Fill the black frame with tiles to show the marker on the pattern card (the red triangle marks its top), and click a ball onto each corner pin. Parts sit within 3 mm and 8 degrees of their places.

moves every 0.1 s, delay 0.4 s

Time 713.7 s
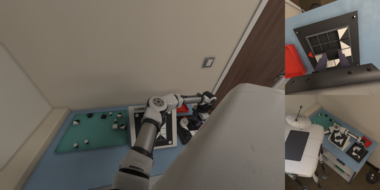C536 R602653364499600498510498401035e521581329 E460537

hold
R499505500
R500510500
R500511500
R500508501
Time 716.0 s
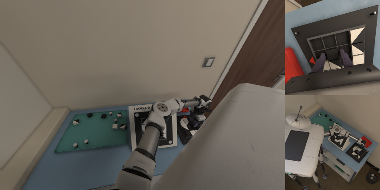C536 R602661367499600499511499401047e523586328 E460537

R454474530500504500500e465486509
R448481528500504500500e460489509
R444485526500505500500e456490507
R441489522500505500500e454493506
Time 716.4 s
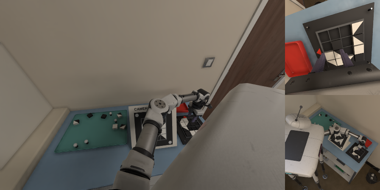C536 R594650375499600499508499400047e517580330 E460537

R440492519500505500500e453493503
R439495515500505500500e453495501
R438497513500505500500e451495497
R437499510500505500500e452496495
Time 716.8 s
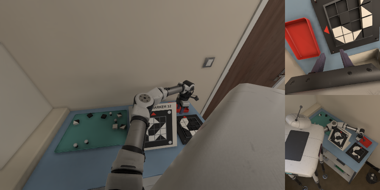C536 R575643385500600499502499400047e504577333 E460537

R437502507500506501500e453499492
R437504503499506501500e455500490
R437506501499505500500e454501487
R437507498500505500500e454500484
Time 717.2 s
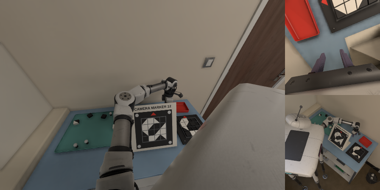C536 R549641391500600499495499400047e483574333 E460537

R438509495500505500500e454503481
R438510492500505500500e456503479
R439511489500504500500e458502477
R440512486500505500500e459503474
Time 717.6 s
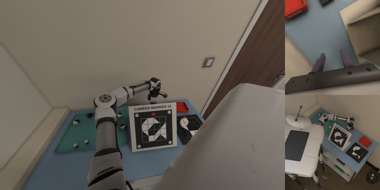C536 R522643393500600499486499401047e463574329 E460537

R441512482500505500500e459503470
R442513476499504501500e461503468
R446514470499504501500e461502463
R454512464500503500500e464500462
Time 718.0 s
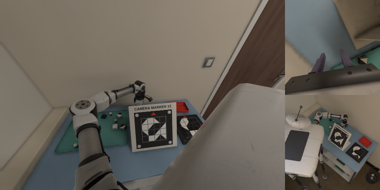C536 R496647389500600499479499402047e444574320 E460537

R465510458500502500500e467498460
R479507460e475497466
R492505470
R499504483
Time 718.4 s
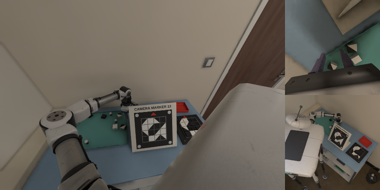C536 R471653376500600499473500404047e423576302 E460537

R501502493
hold
hold
hold
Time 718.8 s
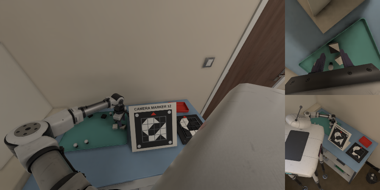C536 R465655364500600500472500404047e416575292 E460537

R500507500
R500514500
R500517500
R500515500
R500511500
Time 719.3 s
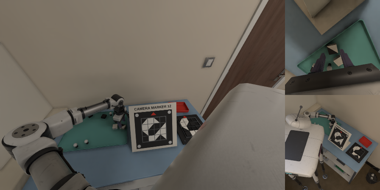C536 R465656363500600499472499404047e415575291 E460537

R500507500
R499504500
hold
hold
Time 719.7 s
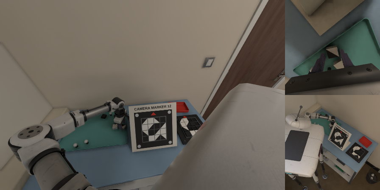C536 R465662363500600499472499404047e415579292 E460537

R500500500500500500460
R500500500500500500460
R500500500500500500460
R500500500500500500461
hold
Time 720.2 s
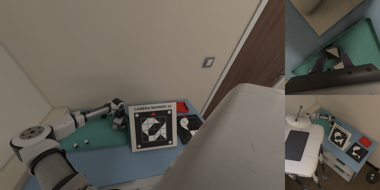C536 R465663363500600499472499404047e415580292 E460537

hold
hold
hold
R500490500e501492501
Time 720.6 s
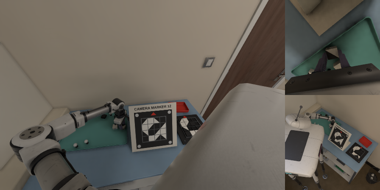C536 R465664363500600499472499404035e415580292 E460537

R501480502e500486499
R501471513500501500500e505485506
R503469526e512487516
R517475538e523493531
R533484542e531499539
R546491540500499500500e538503543
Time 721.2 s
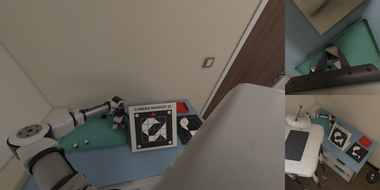C536 R465657365500600499471499404035e416576293 E460537

R552493536500497500500e541502540
R555494529501496500500e542500536
R558494524501496500500e542500531
R560494518501496500500e543502529
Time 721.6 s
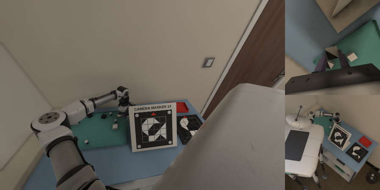C536 R474649379500600498471498404035e424574303 E460537

R561494514500495500500e544500525
R561495509500494500500e545498522
R562495505501494500500
R563495502501495500500
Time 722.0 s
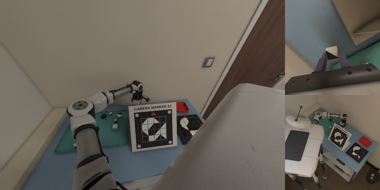C536 R501646392500600498477498403035e446575321 E460537

R563496499500495500500
R563497496500494500500e547500511
R562498493500494500500e547499508
R562499490501495500500e547501506
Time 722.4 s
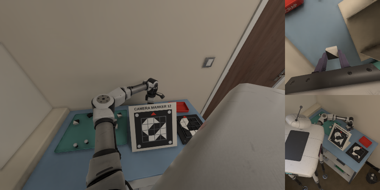C536 R527644394500600499486499401035e466575330 E460537

R561501488501495499500e546503504
R561502486500494499500e546503500
R560503483500494500500e547504497
R560505480500495500500e549505495
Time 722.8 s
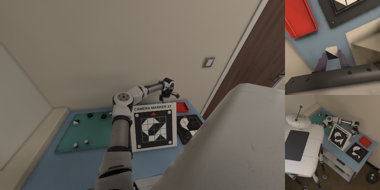C536 R550643392499600498493498400035e481575333 E460537

R559506479500495500500
R557509477500495500500
R556513475501495500500
R551517475501496499500
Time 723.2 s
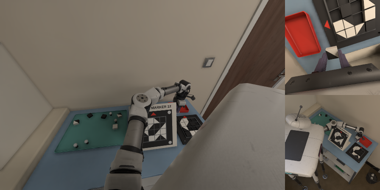C536 R576645385499600499501499400035e501577333 E460537

R544518477500497499500e538509484
R531516483500498500500
R520511488
R509506494500499500500
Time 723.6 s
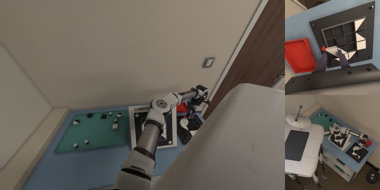C536 R602650374499600499509499400035e526582327 E460537

hold
hold
hold
R500505500
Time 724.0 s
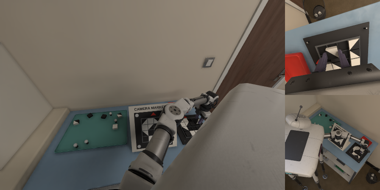C536 R612655368499600499511499401035e536585322 E460537

R500510500
R500512500
R500510500
R500508500
R500508500
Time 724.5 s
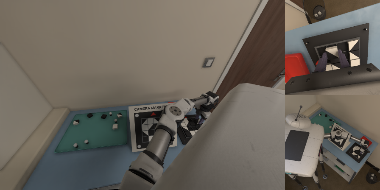C536 R612657368499600499511499401035e536586322 E460537

R500506500
R500504500
R500502500
hold
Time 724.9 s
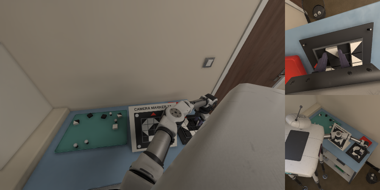C536 R612661368499600499511499401035e537589321 E460537

hold
hold
R500501500500500500515
R500501500500500500512
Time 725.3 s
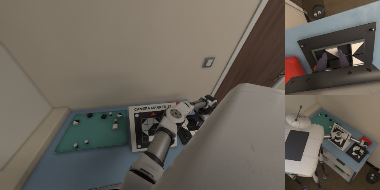C536 R612662368499600499511499401035e537589321 E460537

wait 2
R500498501
R499489502
R495480505
R480472513500499500500
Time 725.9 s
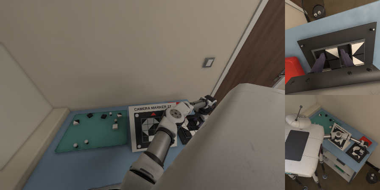C536 R612663368499600499511499401047e536589321 E460537

R463469520500498500500
R449473525
R444480525500498500500e448481517
R441486524500496500500e448483514
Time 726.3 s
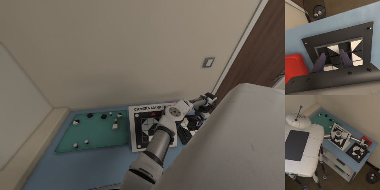C536 R608655371499600499512499401047e533586324 E460537

R440489522500495500500e450488511
R439492520499495500500e450492507
R438495518499495500500e451493504
R437497516500494500500e449495501
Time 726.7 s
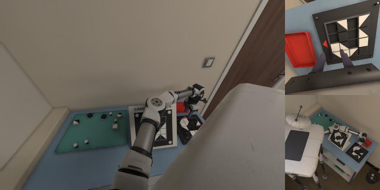C536 R586646381500600500516500401047e511578331 E460537

R437500514500494500500e452497499
R437502511500493500500e453497496
R436505509499492501500e455498493
R436507507499492501500
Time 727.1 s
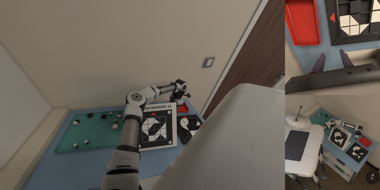C536 R563643388500600499522499403047e495575333 E460537

R436508505500493500500
R437510502500493500500e455502485
R436510501500492500500e458502484
R437510500500492500500e461502483
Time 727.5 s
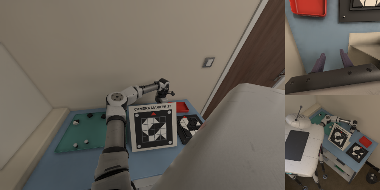C536 R537645393500600499533499406047e474574332 E460537

R436510499500493500500e463503482
R436510497500494500500e465501480
R436509497500494500500
R436507497500494501500
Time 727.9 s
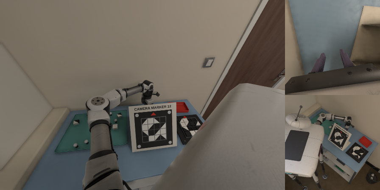C536 R510649394500600499543499410047e455575326 E460537

R436506497499495501500e474504480
R439507497499496500500e478503482
R444507498500497500500e482503485
R458506499
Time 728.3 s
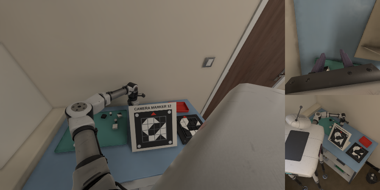C536 R483652393501600499551499414047e440576317 E460537

R473504499
R488502500500499500500
R496500500
hold
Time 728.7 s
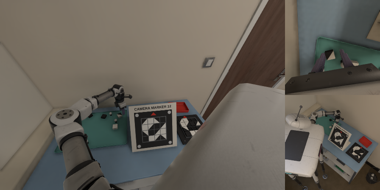C536 R457656392501600499556499417047e429578309 E460537

hold
R500507500
R500515500
R500518500
R501515501
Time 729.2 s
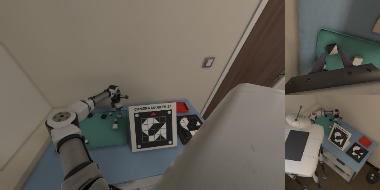C536 R453656392501600499556499418047e428579308 E460537

R501511500
R500508500
hold
hold
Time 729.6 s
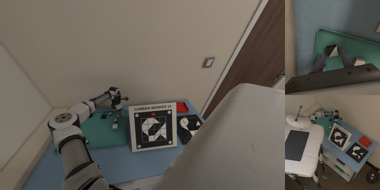C536 R453661392501600499556499417047e428583308 E460537

R500500500500500500460
R500500500500500500460
R500500500500500500460
R500500500500500500460
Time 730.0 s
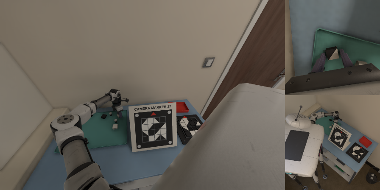C536 R454664392501600499556499417047e429584308 E460537

hold
hold
hold
hold
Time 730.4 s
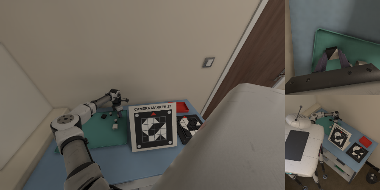C536 R454664392501600499556499417035e429584308 E460537

R500489500
R502477499
R514464497500499500500e500475499
R529460494500498500500e503470501
R545464492500497500500
R556473490499495500500
R561479490499494500500e517485513
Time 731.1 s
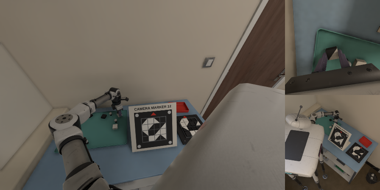C536 R454660392501600499557499418035e428582308 E460537

R562480491500493500500e520483514
R562479493500491500500
R562478495500490500500
R561479496500489499500e530488518
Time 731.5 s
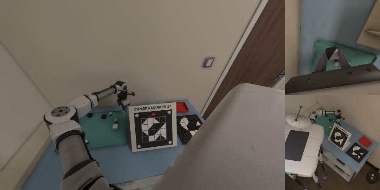C536 R474644388500600499562499421035e433570311 E460537

R560479496500488499500e533487518
R560479496500487500500e537488518
R561480497500486500500e540489517
R561482497500485499500e542491516
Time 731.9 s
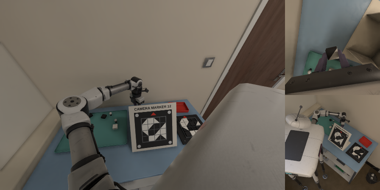C536 R500635385500600499571500430035e444564318 E460537

R561484497500484499500e543493514
R561488496500484500500e546496513
R561493494500483500500e548497511
R561499491500483500500e547500508
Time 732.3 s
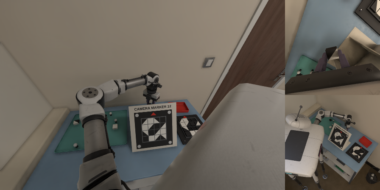C536 R522628384499600499582500443035e456561323 E460537

R560503488500483500500e548503507
R559510485500483500500e546507505
R558516482501484499500e544508503
R555523479501486499500e540511501
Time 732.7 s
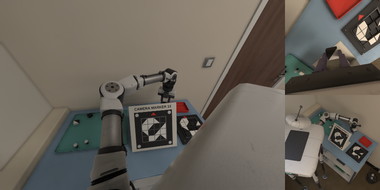C536 R548622382499600499594500465035e475558329 E460537

R552528477500488500500e540514499
R548535475500489500500e538517498
R544540474500491499500
R537542475500493499500
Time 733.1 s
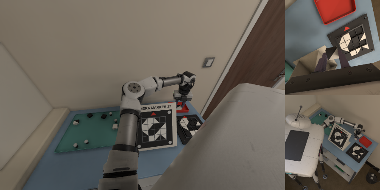C536 R576627375499600499600501491035e500562331 E460537

R531541478500494500500
R522533483500496500500e520516496
R513522489
R505510495501499499500
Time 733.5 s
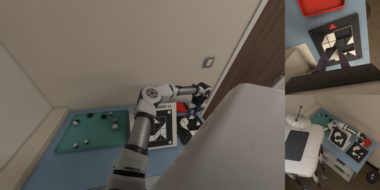C536 R595643364499600499600501506035e514571330 E460537

hold
hold
hold
R500505500
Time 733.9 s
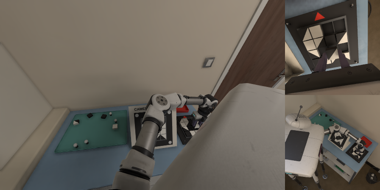C536 R603655357499600499599501511035e520576329 E460537

R500510500
R500511500
R500509500
R500508500
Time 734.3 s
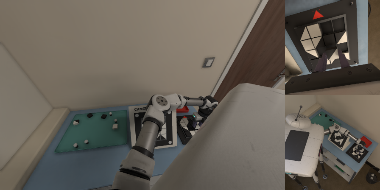C536 R603656357500600500599500511035e520576329 E460537

R500508500
R500507500
R500505500
hold
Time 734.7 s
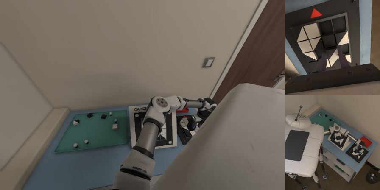C536 R603660357500600499599500511035e521578329 E460537

hold
hold
R500500500500500500514
R500500500500500500512
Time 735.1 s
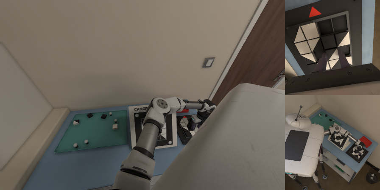C536 R604662357500600500599501511035e521580329 E460537

hold
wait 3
R500494501
R500484503500499500500e501491500
R494471510500497500500e496483501
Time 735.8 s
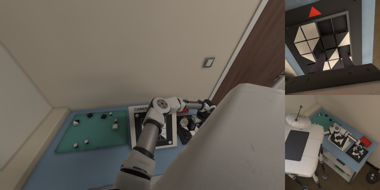C536 R604662357500600500599500511047e521580329 E460537

R485459520500494500500e489477502
R474454528500491500500e480475503
R464457531501490501500e474477504
R458463532501489501500e470481504
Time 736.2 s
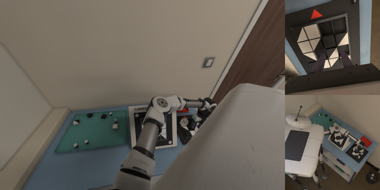C536 R603656359499600500599501513047e520576329 E460537

R454467532501488500500e468480503
R450471531501488500500
R447474529501488501500
R444479526501488501500e464485499
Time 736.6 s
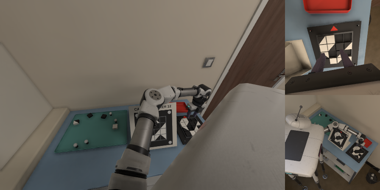C536 R591640370499600501597501525047e513569330 E460537

R442483524501488501500
R440487522502488501500
R438491519502488502500e461490494
R437495516501488502500e462490492
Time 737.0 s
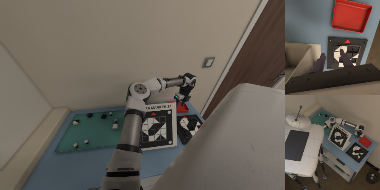C536 R570628383498600502591501542047e498562331 E460537

R436499513501489501500e461493491
R435503511502489501500e459495489
R434506509502490502500e461497488
R435508506501491502500e463498487
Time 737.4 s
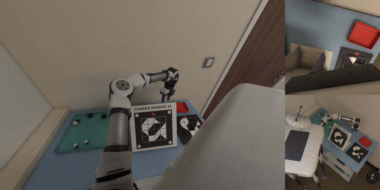C536 R545623392496600504582501557047e482556329 E460537

R435510504501492502500e464500486
R434512503501492502500e465502485
R434515502501493502500e467503484
R435516500501493502500e468504483
